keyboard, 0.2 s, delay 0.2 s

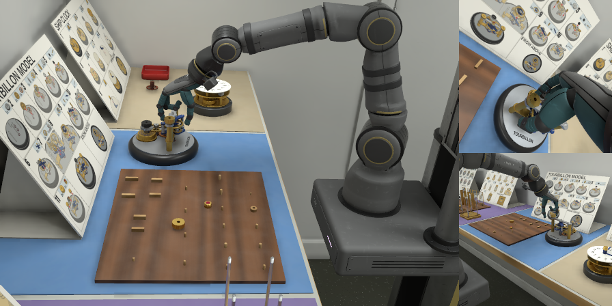R -92 513 1103, 0 100 0, -97 0 25, 29, tips 12 12 104, 11 72 105, 6 36 62. Base. Camera 1477, 3 47 88, 100 -6 0

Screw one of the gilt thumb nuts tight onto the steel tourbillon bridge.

> d6 w7 x15 index 1 -3 0
